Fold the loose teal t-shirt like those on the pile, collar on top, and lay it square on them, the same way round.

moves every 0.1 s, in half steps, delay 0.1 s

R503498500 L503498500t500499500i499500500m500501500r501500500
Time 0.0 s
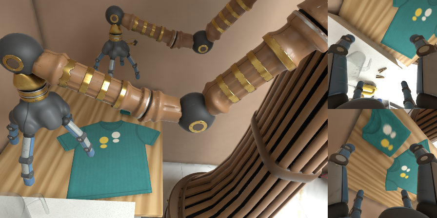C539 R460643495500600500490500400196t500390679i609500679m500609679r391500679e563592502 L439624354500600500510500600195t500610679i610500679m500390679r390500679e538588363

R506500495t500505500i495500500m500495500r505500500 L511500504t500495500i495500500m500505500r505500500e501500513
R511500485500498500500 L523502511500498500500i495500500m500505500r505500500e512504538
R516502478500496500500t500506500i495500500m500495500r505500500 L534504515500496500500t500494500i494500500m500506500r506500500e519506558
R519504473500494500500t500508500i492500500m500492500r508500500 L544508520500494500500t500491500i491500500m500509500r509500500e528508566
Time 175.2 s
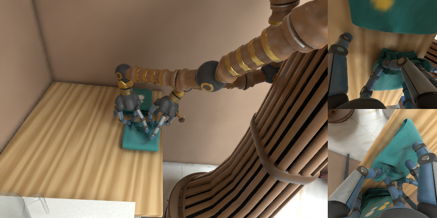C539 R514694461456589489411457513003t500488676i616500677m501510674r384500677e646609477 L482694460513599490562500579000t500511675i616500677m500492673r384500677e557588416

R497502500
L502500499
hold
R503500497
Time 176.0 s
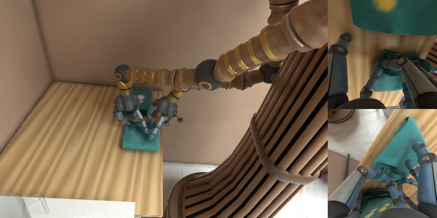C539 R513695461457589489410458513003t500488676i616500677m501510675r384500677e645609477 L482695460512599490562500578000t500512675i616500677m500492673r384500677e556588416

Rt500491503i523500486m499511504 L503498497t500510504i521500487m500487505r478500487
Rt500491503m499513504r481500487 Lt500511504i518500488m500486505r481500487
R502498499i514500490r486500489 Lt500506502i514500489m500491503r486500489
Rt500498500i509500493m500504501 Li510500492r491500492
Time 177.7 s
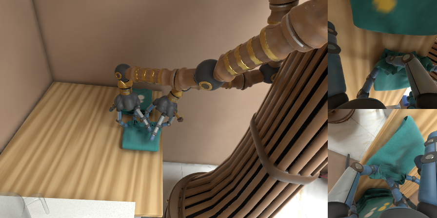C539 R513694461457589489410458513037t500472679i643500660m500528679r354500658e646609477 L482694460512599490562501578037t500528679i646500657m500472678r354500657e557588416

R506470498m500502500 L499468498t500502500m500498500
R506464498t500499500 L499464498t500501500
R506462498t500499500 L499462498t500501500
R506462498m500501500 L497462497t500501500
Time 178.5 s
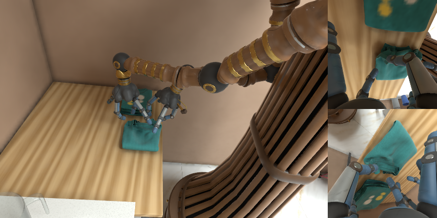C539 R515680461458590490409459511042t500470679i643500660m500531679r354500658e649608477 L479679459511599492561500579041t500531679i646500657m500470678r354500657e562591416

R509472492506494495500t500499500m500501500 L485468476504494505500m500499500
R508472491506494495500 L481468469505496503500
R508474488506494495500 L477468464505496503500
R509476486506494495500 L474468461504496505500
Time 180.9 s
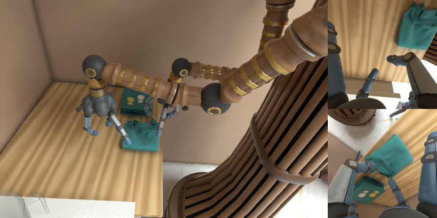C539 R515672451476597500403476496063t500459679i644500660m500541679r354500658e633612477 L459660409501600500557499582042t500531679i646500657m500469678r354500657e561600397

R477512477505502490500t500494500m500506500 L499496453500500503500
R476514476505500490500t500497500m500503500 L499496453
R476516476505500490500t500494500m500506500 L499496453
R475516477505500490500t500498500m500503500 L502498453
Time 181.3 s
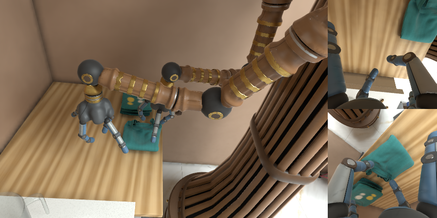C539 R510675446483599505401484497074t500453679i644500660m500546679r354500658e621614476 L458659399500600500557500582042t500531679i646500657m500469678r354500657e561602393

R475518477505500490500t500494500m500506500 L502498453
R476518479506500489500t500498500i503500497m500502500 L502496453e495500494
R479518482505500488500t500493500m500507500 L503496455
R480518483504502489500t500498500m500503500 L503496458
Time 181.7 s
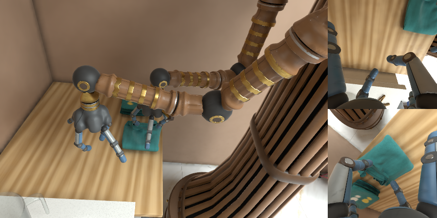C539 R505680442492599509400492496084t500448679i643500660m500551679r354500658e607614475 L458659389500600500557500582042t500531679i646500657m500469678r354500657e561602391

R482520486503502492500t500493500i504500496m500507500 L503496460
R486520491505500490500t500498500i504500496m500502500 L502496463
R493518495503500492500t500495500m500505500 L504498468
R494518500502500496500 L505498472
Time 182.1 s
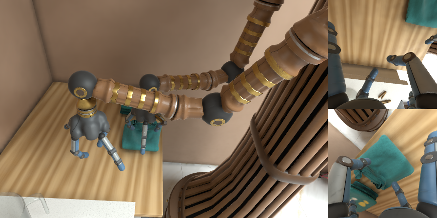C539 R502684440499599513400499497094t500443679i643500660m500557679r354500658e598613474 L458659381500600500557500582042t500531679i646500657m500469678r354500657e561603388

R497522503 L504498478
R498524504 L504498483
R502524506 L502498490
R501522507
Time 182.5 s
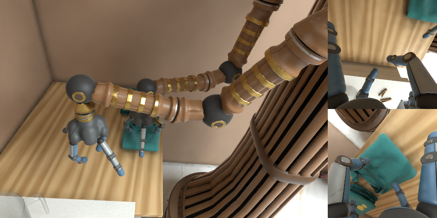C539 R501690440500599513400500497099t500441679i643500660m500559679r354500658e596613474 L458658377500600500557500582042t500531679i646500657m500469678r354500657e561603387

R501520510
R499514511
R501508513 L503498500
R500504516
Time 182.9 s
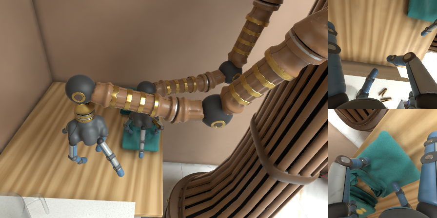C539 R500693443500599513400500497099t500441679i643500660m500559679r354500658e597613474 L458658377500600500557500582042t500531679i646500657m500469678r354500657e561603387

R500502521
R501500526
R501500528
R499500530
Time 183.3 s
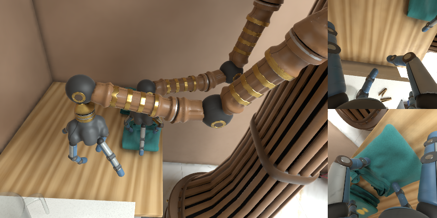C539 R500694448500599513400500497099t500441679i643500660m500559679r354500658e598613475 L458658377500600500557500582042t500531679i646500657m500469678r354500657e561603387

R499500530
R501500528
R501500528
R501500528
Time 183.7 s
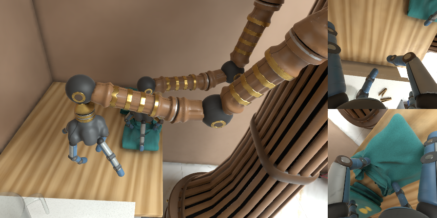C539 R500694454500599512400500497099t500441679i643500660m500559679r354500658e600614476 L458658377500600500557500582042t500531679i646500657m500469678r354500657e561603387

R499500530
R499500533
R499500533
R501500531
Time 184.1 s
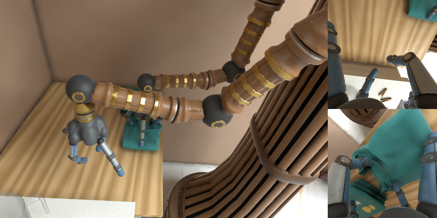C539 R499695461499599512400500497099t500441679i643500660m500559679r354500658e601614477 L458658377500600500557500582042t500531679i646500657m500469678r354500657e561603387

R501500531
R499498530
R501498528
R501500526
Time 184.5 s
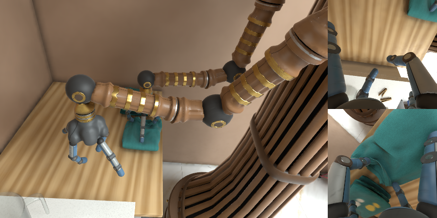C539 R499695468500599512400500497099t500441679i643500660m500559679r354500658e602614477 L458658377500600500557500582042t500531679i646500657m500469678r354500657e561603387

R500500524
R500498521
R500498518
R500498516
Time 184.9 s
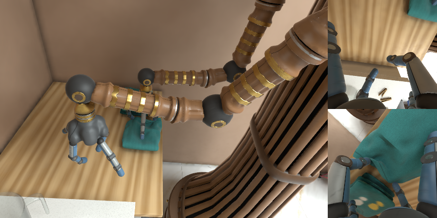C539 R499695473500599513400500497099t500441679i643500660m500559679r354500658e602614477 L458658377500600500557500582042t500531679i646500657m500469678r354500657e561603387

R502496511
R501492507
R501482504
R501472504
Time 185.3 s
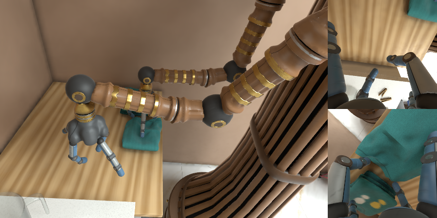C539 R499693475499599513400500497099t500441679i643500660m500559679r354500658e603614478 L458658377500600500557500582042t500531679i646500657m500469678r354500657e561603387

R503464503
R501456504
R503452503
R501454502
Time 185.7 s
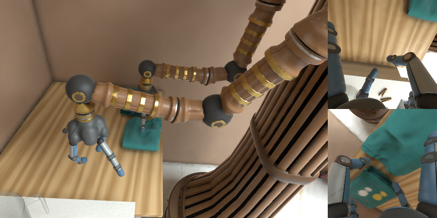C539 R499684476499599513400499497099t500441679i643500660m500559679r354500658e604614478 L458658377500600500557500582042t500531679i646500657m500469678r354500657e561603387

R500470500
hold
hold
hold
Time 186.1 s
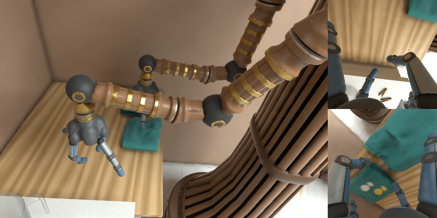C539 R499680476499599513400500497099t500441679i643500660m500559679r354500658e603614478 L458658377500600500557500582042t500531679i646500657m500469678r354500657e561603387

R503498492500494497500t500501500i503500498m500499500
R504498480500486497500t500503500m500497500
R503498476500482497500m500495499r501500501
R503500473500480497500m500498500r500501500
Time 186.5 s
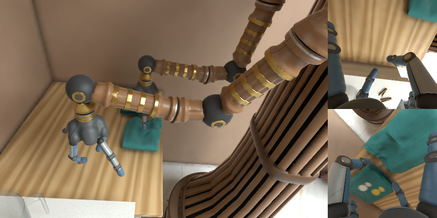C539 R499680472500599513401502488095t500443679i645500658m500557679r354500658e603614477 L458658377500600500557500582042t500531679i646500657m500469678r354500657e561603387

R502500472500478497500t500502499m500496499
R503500470500476497500t500506499i495500504m500491499r503500503
R503498470500474497500t500500501i501500500m500499500r499500499
R504500468500474497500t500503500i499500501m500495499r501500501
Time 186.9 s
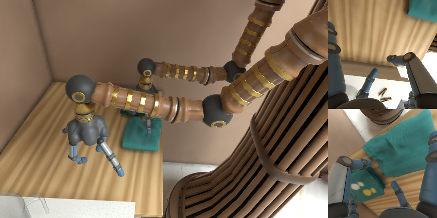C539 R499680466500599513405504470085t500447678i643500660m500551678r356500659e602614477 L458658377500600500557500582042t500531679i646500657m500469678r354500657e561603387

R504500468502474496500t500501501i503500498m500500501r498500498
R502500466502472496500t500502499i501500499m500499500r499500499
R502498466500470497500t500505499i497500502m500493499r501500501
R504500465499468496500t500505500i500500499m500496500r500500499
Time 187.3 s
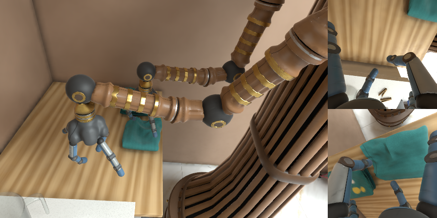C539 R499681459500599514413507451081t500449678i644500659m500549678r354500658e600614476 L458658377500600500557500582042t500531679i646500657m500469678r354500657e561603387

R502500463500468494500i502500499m500497501
R502500463502468496500t500503501m500497501
R504500462502466496500t500504500m500496500
R505502463500466494500t500505500m500495500
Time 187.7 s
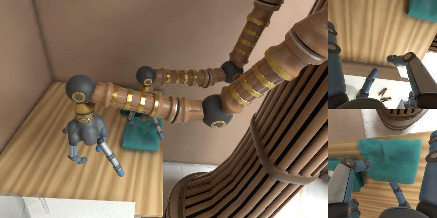C539 R500681451500599515429511430071t500454679i647500657m500544679r359500662e598613475 L458658377500600500557500582042t500531679i646500657m500469678r354500657e561603387

R504502465500466494500t500505500m500495500
R502500463499466496500t500505500m500495500
R502500463499466496500t500505500m500495500
R504502465500464494500t500502499m500498499
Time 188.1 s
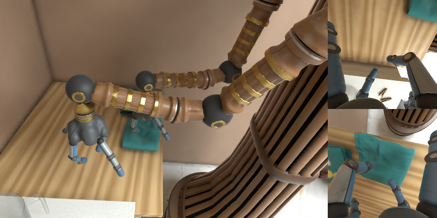C539 R500681443500599515450513414059t500461679i646500657m500539679r360500662e595613474 L458658377500600500557500582042t500531679i646500657m500469678r354500657e561603387

R504504465502466496500t500505498i496500503m500492497r497500497
R502504466502468496500t500504500i499500500m500496500r494500495
R501506465499470496500t500503501i501500499
R502510463499474496500t500502502m500499502
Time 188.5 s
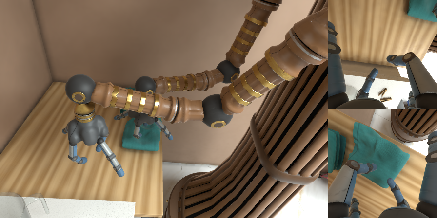C539 R500683435500599516474516405049t500465678i645500658m500534678r357500660e592612473 L458658377500600500557500582042t500531679i646500657m500469678r354500657e561603387

R504516462502476496500t500504501m500497501
R502520463502478496500t500503499i498500502m500495499r500499500
R502522469500478497500t500503500i500500501m500498500r500500499
R503522476500478497500t500503499i499500501m500496499r501500500
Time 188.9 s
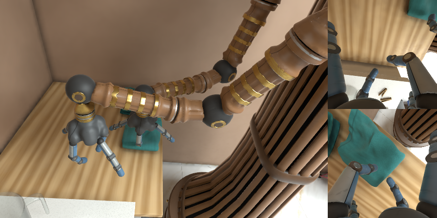C539 R500687427500598518492518402042t500469679i646500658m500530678r355500658e588611471 L458658377500600500557500582042t500531679i646500657m500469678r354500657e561603387

R502520485499480498500t500506498i496500503m500492497r502500502
R501518492499484498500t500501500i499500500m500499500r499500499
R503518497t500504498i501500499m500494497r502500502
R503518500t500499501i506500494m500503502r500500499
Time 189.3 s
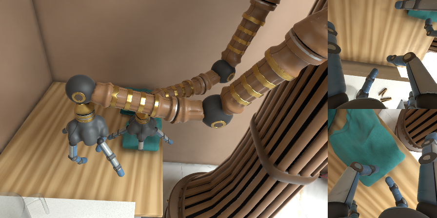C539 R500692425500598518503518402034t500472678i640500663m500526677r357500661e586611470 L458658377500600500557500582042t500531679i646500657m500469678r354500657e561603387

R503516500t500502499i505500495m500497499r498500498
R501514502t500505498i501500499m500493497r499500499
R501514502t500498501i503500497m500503501r497500497
R501512502i503500497r497500497
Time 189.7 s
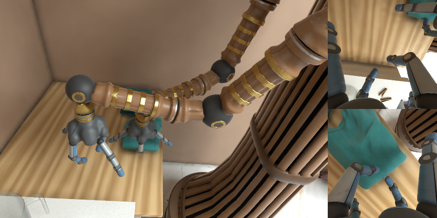C539 R500696425500598518503518402027t500476677i638500664m500522676r361500664e586611470 L458658377500600500557500582042t500531679i646500657m500469678r354500657e561603387

R503512500i504500497r497500497
R503512500r497500497
R503510500
R501508502i505500496r495500496
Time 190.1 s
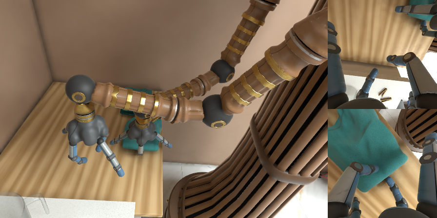C539 R500698425500598518503518402038t500471679i641500662m500529678r363500666e586611470 L458658377500600500557500582042t500531679i646500657m500469678r354500657e561603387

Ri505500496r494500495
Ri504500496
Rr495500496
Ri503500497r495500496
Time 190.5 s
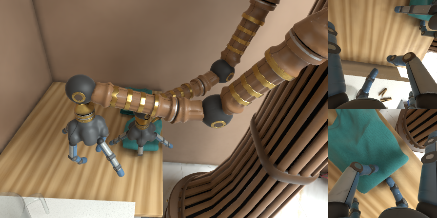C539 R500699425500598518503518402038t500471679i643500661m500529678r360500663e586611470 L458658377500600500557500582042t500531679i646500657m500469678r354500657e561603387

Rr495500496
Rr496500496
hold
Ri504500496r497500497
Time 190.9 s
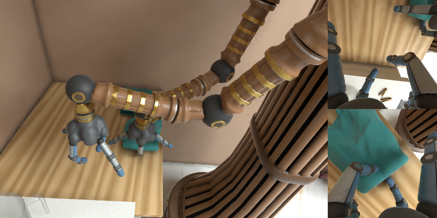C539 R500699425500598518503518402038t500471679i643500660m500529678r358500661e586611470 L458658377500600500557500582042t500531679i646500657m500469678r354500657e561603387

R503498503r495500496
hold
Ri503500498r497500497
hold
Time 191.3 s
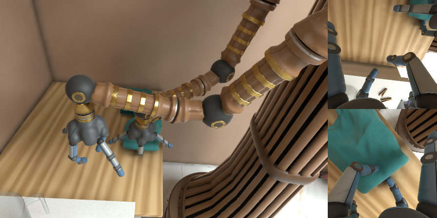C539 R500699425500598518503518402038t500471679i644500660m500529678r354500657e586611470 L458658377500600500557500582042t500531679i646500657m500469678r354500657e561603387

R503500500
R503502500
R501502502
R501502502
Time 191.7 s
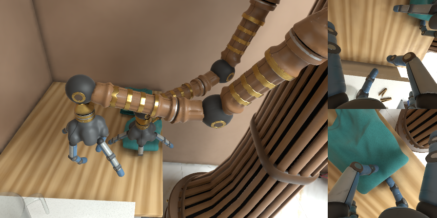C539 R500699425500598518503518402038t500471679i646500658m500529678r354500657e586611470 L458658377500600500557500582042t500531679i646500657m500469678r354500657e561603387

hold
hold
R501502502
hold
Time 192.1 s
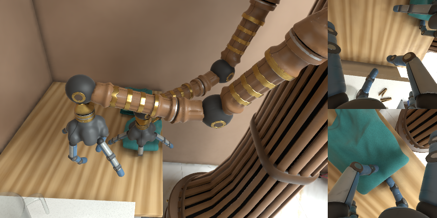C539 R500700425500598518503518402038t500471679i646500658m500529678r354500657e586611470 L458658377500600500557500582042t500531679i646500657m500469678r354500657e561603387

hold
Rt500500501
R501502502
Rt500505498i498500502m500493497r503500502
Rt500511495i492500506m500485494r507500506
R501502502t500514493m500481491r508500506
Ri492500506r508500506
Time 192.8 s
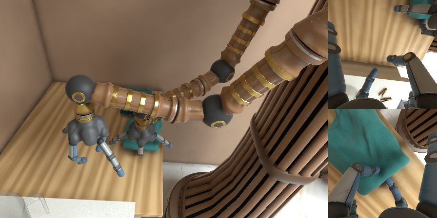C539 R500701425500598518503518402016t500481675i639500663m500516673r360500662e586611470 L458658377500600500557500582042t500531679i646500657m500469678r354500657e561603387

R503500500t500505498i492500506m500493497r508500506
R503502500t500500501i492500505m500500501r508500505
Rt500498502i492500505m500504503r508500505
Rt500497502i492500505m500506504r508500505
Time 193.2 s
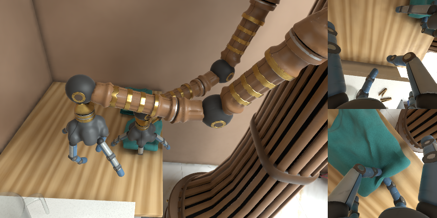C539 R500701425500598518503518402010t500483674i630500669m500513672r370500669e586611470 L458658377500600500557500582042t500531679i646500657m500469678r354500657e561603387

Rt500497502i493500504m500506504r507500504
R501502502t500496502i495500503m500505503r505500503
Rt500496502i501500500m500504502r499500500
R501502502t500496503i506500497m500503502r494500497
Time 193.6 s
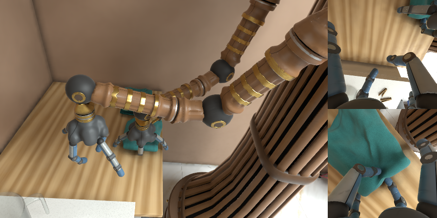C539 R500701425500598518503518402018t500481676i625500672m500519676r375500672e585611470 L458658377500600500557500582042t500531679i646500657m500469678r354500657e561603387

R503504503i509500495m500504502r491500495
Ri509500494r491500494
Ri508500494r492500495
Rt500496502i506500496r494500496
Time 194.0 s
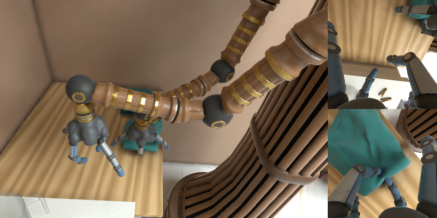C539 R500701425499598518503518402018t500481676i635500666m501519676r364500666e585611470 L458658377500600500557500582042t500531679i646500657m500469678r354500657e561603387

Ri507500495m499504502r494500495
Ri509500493r492500493
R501502502t500501500i504500497m499497499r496500496
Rt500507497i496500503m500490495r505500504
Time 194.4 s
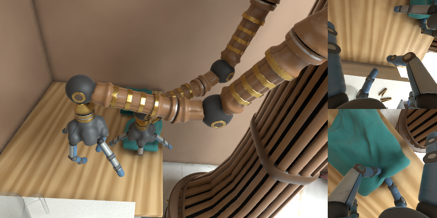C539 R500701425499598518503518402019t500481676i644500659m500519676r357500660e585611470 L458658377500600500557500582042t500531679i646500657m500469678r354500657e561603387

Rt500510495i492500506m500485492
R504502502i492500506r508500506
Ri492500506r508500506
R503502500t500506497i492500505r508500505
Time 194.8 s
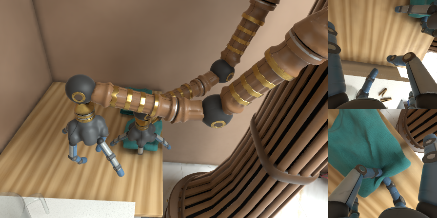C539 R500701426499598518503518402005t500486674i635500666m500510672r366500667e586611470 L458658377500600500557500582042t500531679i646500657m500469678r354500657e561603387

Ri492500505r508500505
Ri492500505r508500505
Ri492500505r508500505
Ri491500505r509500505
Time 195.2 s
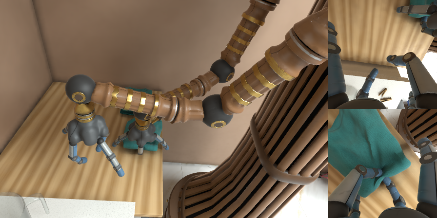C539 R500701426499598518503518402005t500486674i625500673m500510672r375500673e585611470 L458658377500600500557500582042t500531679i646500657m500469678r354500657e561603387

Ri494500503r506500503
hold
Ri497500501r503500501
Ri497500501r503500501
R503504500i497500501
hold
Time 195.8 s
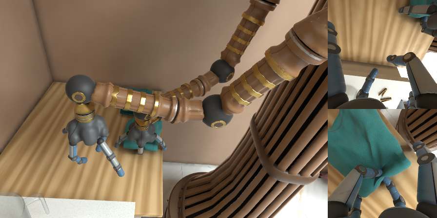C539 R500701426499598518503518402005t500486674i616500677m500510672r384500677e585611470 L458658377500600500557500582042t500531679i646500657m500469678r354500657e561603387

R503502500
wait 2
R503492500
R503486500497500500500
R501482502
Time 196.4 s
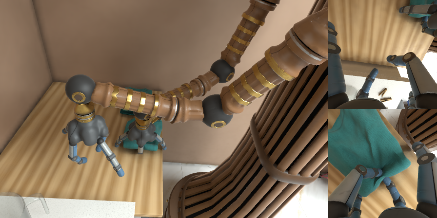C539 R500700425500599517503517402004t500487674i615500677m500510672r384500677e586611470 L458658377500600500557500582042t500531679i646500657m500469678r354500657e561603387

R503478503497500500500
R503472503497500500500m500493496
R502470506497500500500
R501468504496500501500
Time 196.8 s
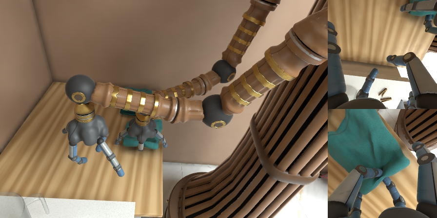C539 R500694426499599515503515401004t500487674i615500677m500510672r384500677e588611471 L458658377500600500557500582042t500531679i646500657m500469678r354500657e561603387

R501468504494500500500
R501466507
R502464509497500500500
R502462509494500500500
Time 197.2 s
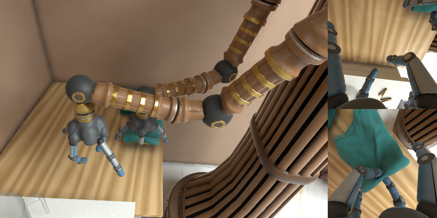C539 R500687427499599512503512401004t500487674i615500677m500510672r384500677e591612472 L458658377500600500557500582042t500531679i646500657m500469678r354500657e561603387

R501462510494500500500
R501462513496500498500
R500462516496500498500
R500462518496500498500
